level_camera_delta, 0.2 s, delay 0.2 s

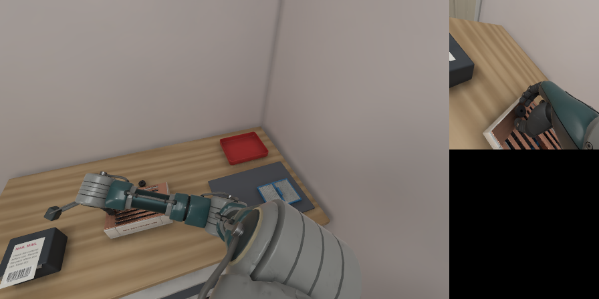R -380 610 361, 0 100 -1, -60 0 80, 34, tips 15 23 124, 24 71 125, 6 71 125, -10 40 66, -21 40 59. Base. Head -64 44. Camera 693, 0 69 72, 100 0 0

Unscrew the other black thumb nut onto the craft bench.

R499499497501596499501t500500500i500500500m500500500r500500499l500499501 B500500500
